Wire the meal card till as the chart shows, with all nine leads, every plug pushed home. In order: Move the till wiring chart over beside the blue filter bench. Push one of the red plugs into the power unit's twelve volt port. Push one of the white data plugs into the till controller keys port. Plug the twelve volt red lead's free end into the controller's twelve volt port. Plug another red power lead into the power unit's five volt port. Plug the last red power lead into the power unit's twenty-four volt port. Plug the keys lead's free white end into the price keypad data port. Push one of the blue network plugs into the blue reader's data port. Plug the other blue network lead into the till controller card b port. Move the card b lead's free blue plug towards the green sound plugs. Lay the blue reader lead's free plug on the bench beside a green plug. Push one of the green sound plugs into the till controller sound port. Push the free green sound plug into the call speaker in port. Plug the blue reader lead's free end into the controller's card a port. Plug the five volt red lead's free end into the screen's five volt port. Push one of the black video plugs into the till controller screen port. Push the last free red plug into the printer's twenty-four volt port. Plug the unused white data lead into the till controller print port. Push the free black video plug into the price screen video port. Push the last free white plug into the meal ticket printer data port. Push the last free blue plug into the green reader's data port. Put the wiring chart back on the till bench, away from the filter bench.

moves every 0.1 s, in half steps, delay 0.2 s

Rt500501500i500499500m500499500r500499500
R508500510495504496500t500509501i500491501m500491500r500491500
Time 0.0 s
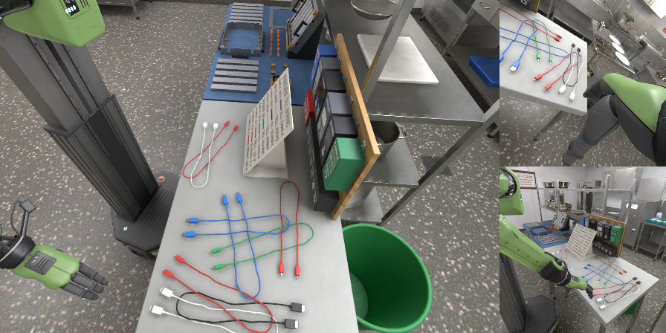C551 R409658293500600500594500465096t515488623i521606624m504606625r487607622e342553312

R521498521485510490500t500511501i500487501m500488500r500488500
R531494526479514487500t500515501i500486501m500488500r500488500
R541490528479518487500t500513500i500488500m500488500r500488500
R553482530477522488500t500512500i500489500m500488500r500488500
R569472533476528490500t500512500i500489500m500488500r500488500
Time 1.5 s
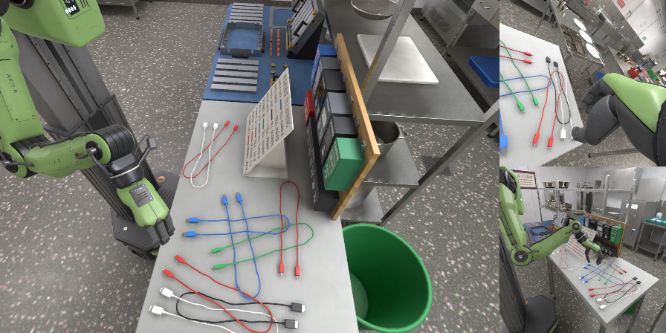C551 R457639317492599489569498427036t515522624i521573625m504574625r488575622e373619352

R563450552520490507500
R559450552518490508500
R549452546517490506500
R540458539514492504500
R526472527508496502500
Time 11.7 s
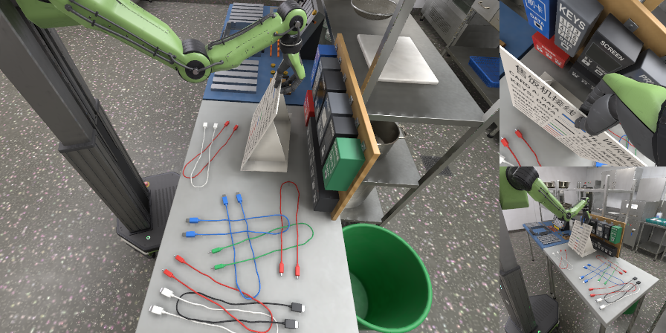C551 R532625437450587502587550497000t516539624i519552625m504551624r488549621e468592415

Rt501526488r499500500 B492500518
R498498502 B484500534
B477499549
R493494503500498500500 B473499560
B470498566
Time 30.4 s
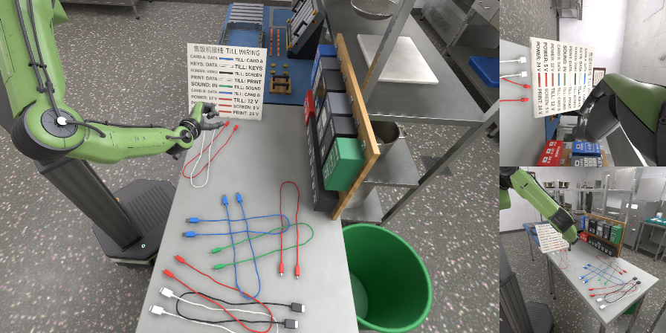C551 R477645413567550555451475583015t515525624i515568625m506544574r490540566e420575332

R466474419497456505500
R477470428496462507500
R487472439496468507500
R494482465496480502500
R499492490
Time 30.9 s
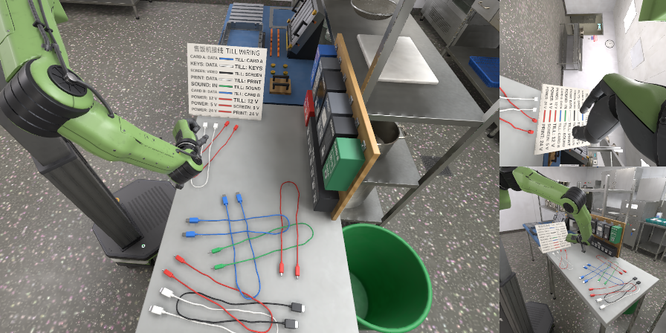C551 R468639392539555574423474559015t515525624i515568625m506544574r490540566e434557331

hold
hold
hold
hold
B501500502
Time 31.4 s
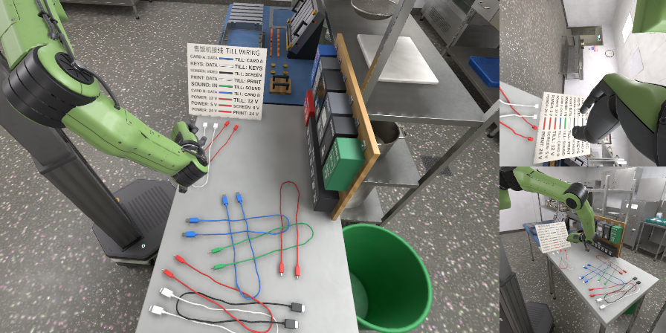C551 R468638391536555575421475556015t515525624i515568625m506544574r490540566e435555332

B504500512
B509500527
B514501541
R504500508499500502500 B518501552
B521501561
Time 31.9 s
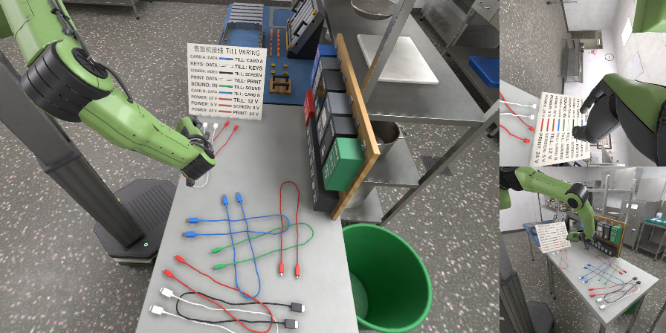C551 R472638401531555578418475551015t515525624i515568625m506544574r490540566e444555340

B523501567
B525502571
B525502572
B523501567
B521501560
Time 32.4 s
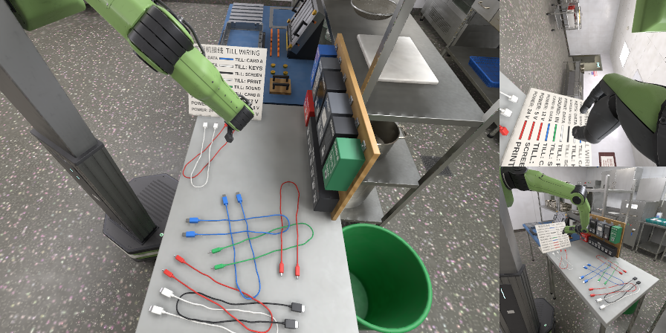C551 R482638439512555582408474530015t515525624i515568625m506544574r490540566e466555368

B518501553
B514501543
B509501529
B505500514
R499500494
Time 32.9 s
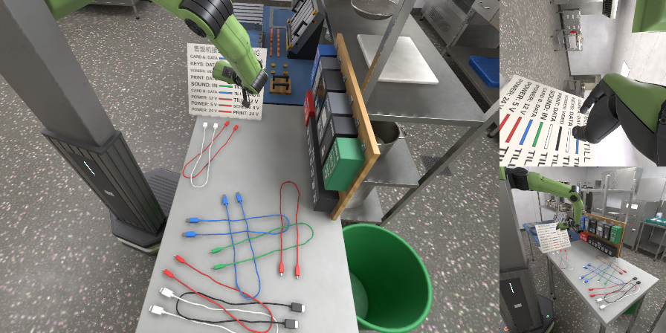C551 R483638474494556583404474511015t515525624i515568625m506544574r490540566e484555406

hold
hold
hold
hold
R499502503
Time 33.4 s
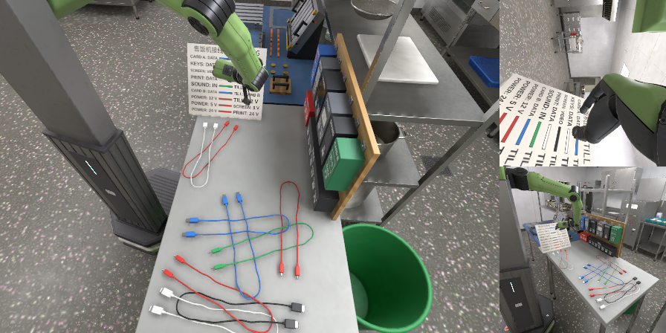C551 R483638474494555583404474510015t515525624i515568625m506544574r490540566e484555406

R500508500e500508500
R499520498e500522500
R500534500e500534500
R501546502e499542498
R501556502e498546496
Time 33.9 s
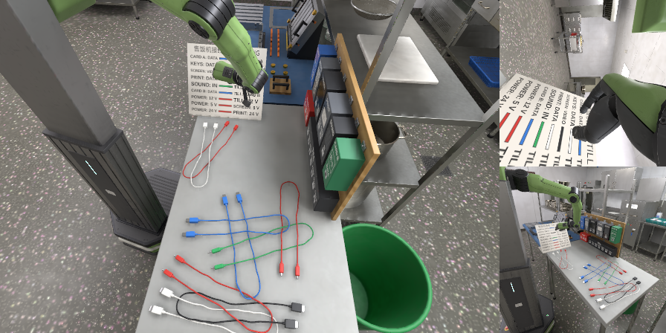C551 R482643474494556583404474510015t515525624i515568625m506544574r490540566e484559406

R500556500e498546496
R500550500e499544498
R501548502e500544500
R501550502e499544498
R501548502e500544500
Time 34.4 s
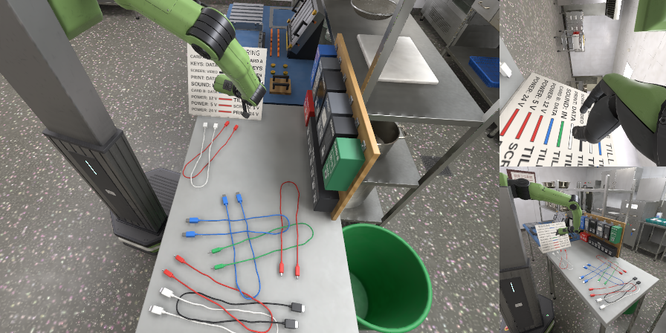C551 R482656474495556583404475511015t515525624i515568625m506544574r490540566e483572406

R501548502e500544500
R503550501e500544500
R501548502e500544500
R501548502e500544500
R501544502e500542500
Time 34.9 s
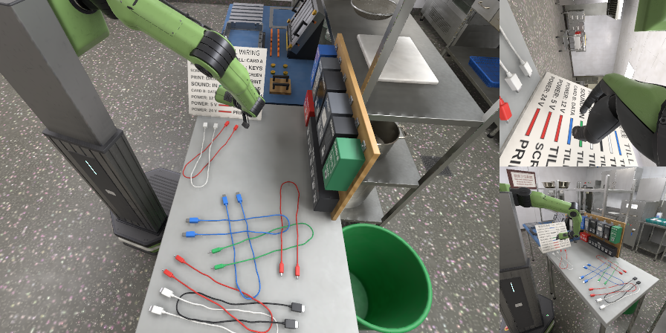C551 R482669474496556583404475511015t515525624i515568625m506544574r490540566e483585406

R501534502e502540504
R500520500e502524504
R500506500
hold
hold
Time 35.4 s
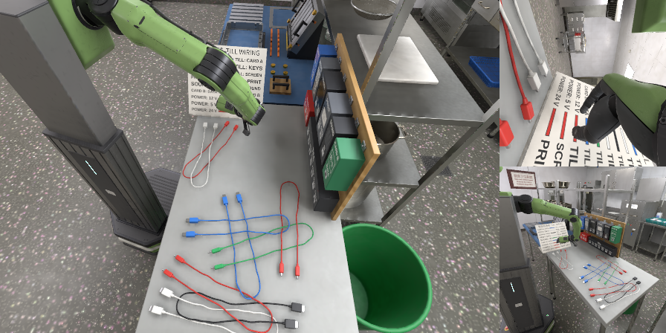C551 R483676474494556583404474510015t515525624i515568625m506544574r490540566e484593406

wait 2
E494499
E474496
E443490
E410485
E382480
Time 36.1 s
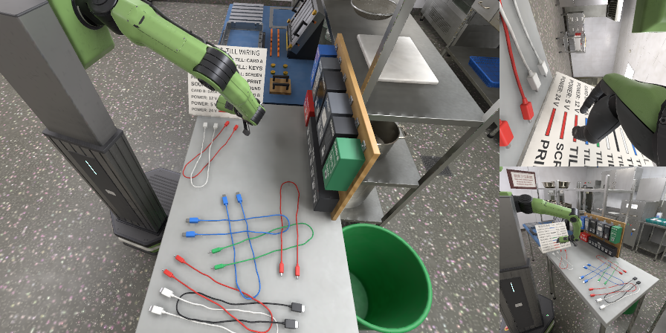C551 R483676474494556583404474510015t515525624i515568625m506544574r490540566e484593406

E364477
E359476
E368477
E389481
E421487
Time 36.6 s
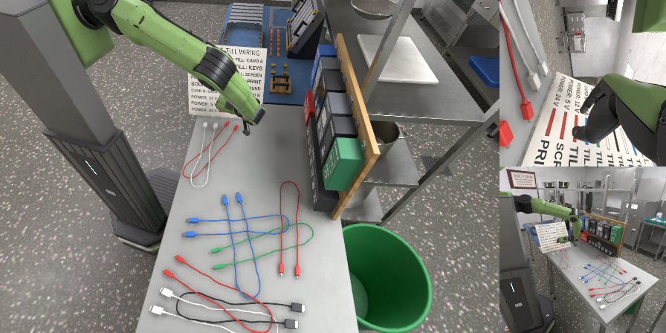C551 R483676474494556583404474510015t515525624i515568625m506544574r490540566e484593406

hold
hold
hold
hold
hold
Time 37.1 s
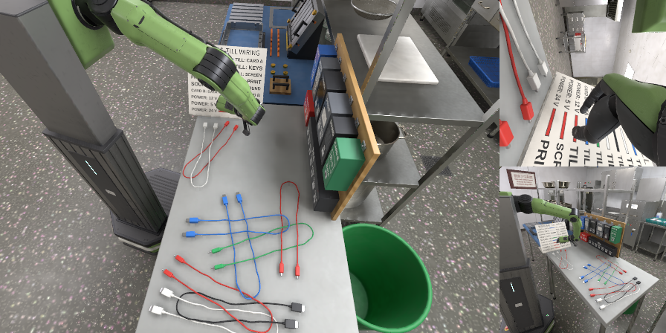C551 R483676474494556583404474510015t515525624i515568625m506544574r490540566e484593406

hold
hold
R508502480502500498500
R519504462504502498500
R521506453504504498500
R521506449504504496500
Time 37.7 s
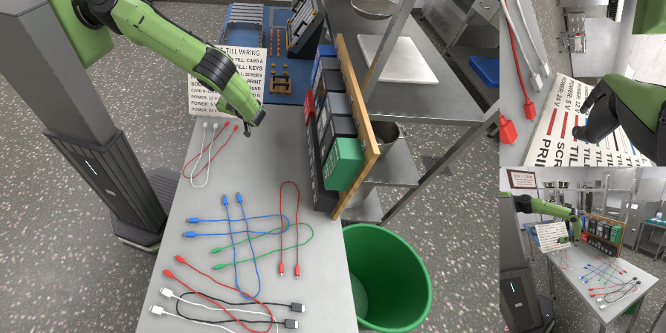C551 R485676470495554584404475510015t515525624i515568625m506544574r490540566e483593405

R521508447502504496500
R519508448500504494500
R515518460496508492500
R509528474494510490500
R502520486496508492500
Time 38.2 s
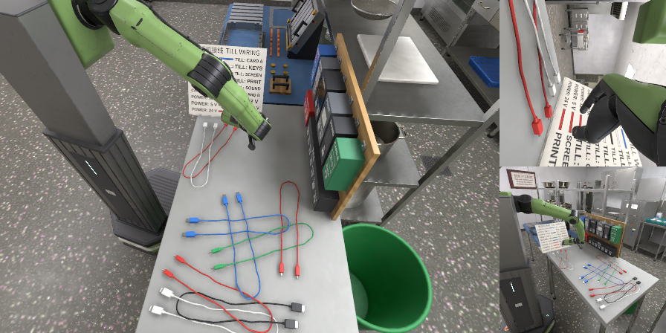C551 R490679457501554584403479515015t515525624i515568625m506544574r490540566e480595401

hold
hold
R500500502
R500504502500502500500
R500518510504512494500
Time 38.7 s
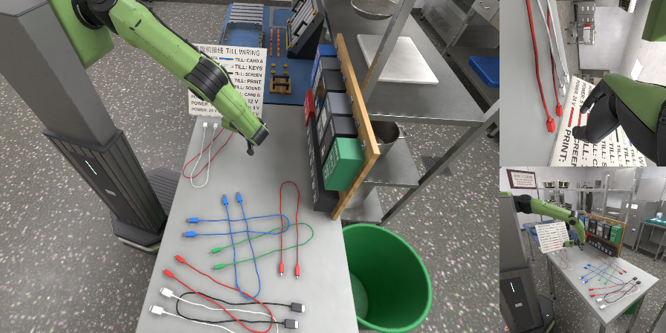C551 R491682455506555583403483518015t515525624i515568625m506544574r490540566e478596400

R500536518506520488500
R500542518496520486500
R502538514486516490500
R502532512482512492500
R500526510484510494500
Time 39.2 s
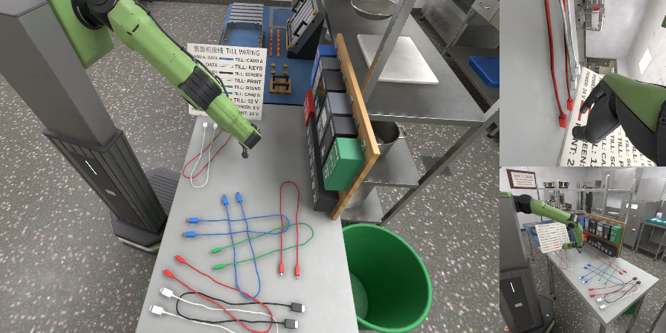C551 R492690458522555580406492532015t515525624i515568625m506544574r490540566e474601397

R498518506488506496500
R498512502494504496500
R500506500
R500502500
hold
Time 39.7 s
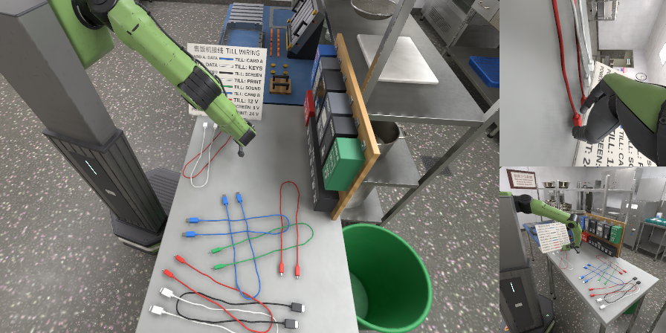C551 R492695459529561574407499538015t515525624i515568625m506544574r490540566e474601396

R500500500500500500500
hold
hold
R498500500
R498500502
hold
hold
R500500500
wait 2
R500502500498502500500
R498504500498502498500
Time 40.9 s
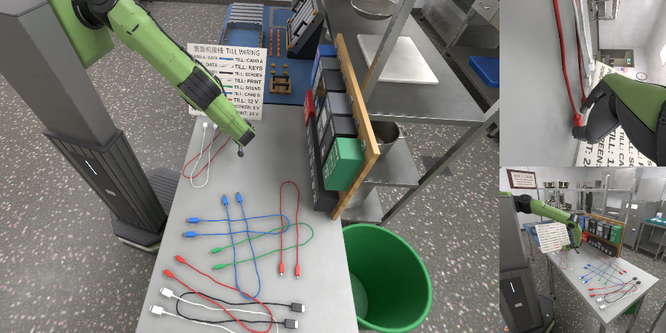C551 R492695460529561574407499538015t515525624i515568625m506544574r490540566e474601396

R498504500
R498504500500502498500
R500504500
R500500500500500500500t501501500
hold
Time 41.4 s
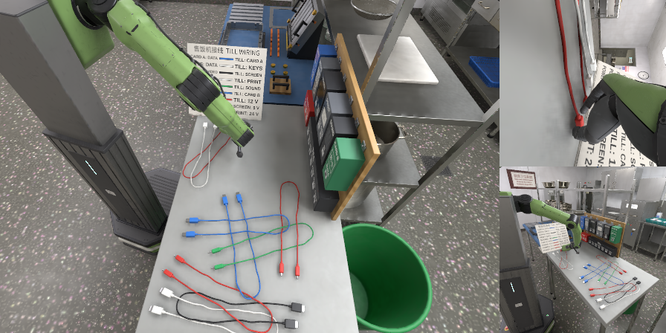C551 R492696460531561573408500539015t514525624i515567625m506544574r490540566e473602396

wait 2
Rt502501500
hold
Rt501505500i500496500
R502500500498500500500
R504500500t501505500i501495500
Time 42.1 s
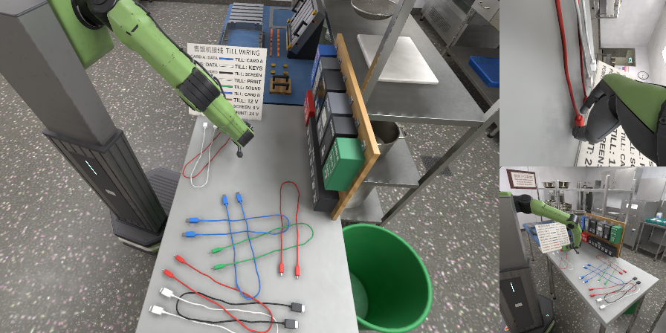C551 R492696459531561573408500539014t514526624i515567625m506544574r490540566e473601396

Rt501504500i501494500
R502502500t501504500i501494500
Rt500504500i501493500
Rt500504500i501491499
Rt500504500i501490499
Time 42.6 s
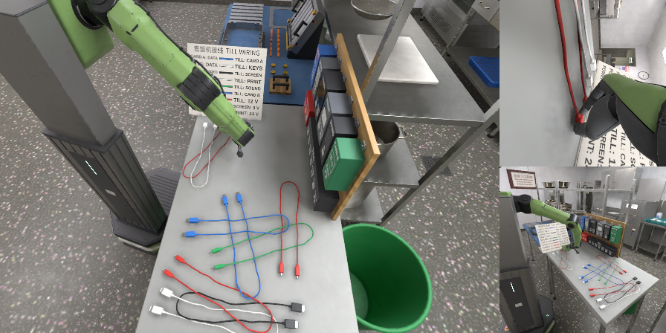C551 R492696459531561573408500539006t515532624i515564626m506544574r490540566e474601396

Rt500504500i501490499
Rt500502499i501493498
R504498498500498500500t501509497i502487495m500500498r500500498
R504492498502496502500t502516494i504480492m500500497r500500497
R502482500508492506500t503520493i504481492m500500497
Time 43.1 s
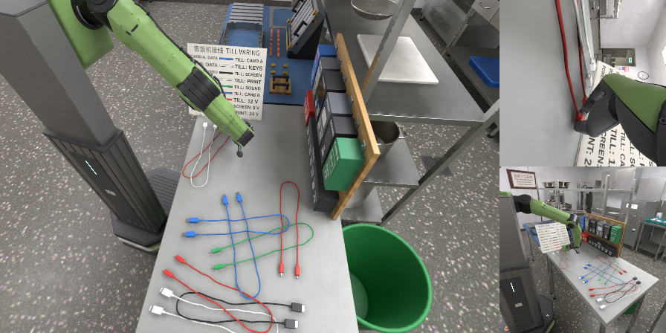C551 R492696459530561573408500538001t515534625i516558626m506544574r490540566e474601396

R500472498512490508500t502514495i502487495m500500497r500500497
R502464498516488508500t501510497i499490497m500500497r500500497
R502462498520488506500t502509497m500500497
R502474498514492504500m500500497r500500497
Ri502489496m500500497
